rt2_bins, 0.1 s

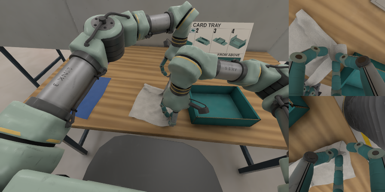R 363 -58 875, 0 0 -100, -51 86 0, 16, tips 0 -6 145, 26 15 146, -7 9 146. L 580 -56 919, 0 0 -100, 87 -49 0, 15, tips 0 5 144, 25 -15 146, -9 -7 145. Base. Head 9 49. Camera 104 11 1278, 65 10 -75, 15 -99 0

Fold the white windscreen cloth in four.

0 128 130 131 128 128 128 253 128 128 128 128 128 128 128 128 128 128 130 131 128 127 128 255 128 128 128 128 128 128 128 128 128 128 128 128 128 128
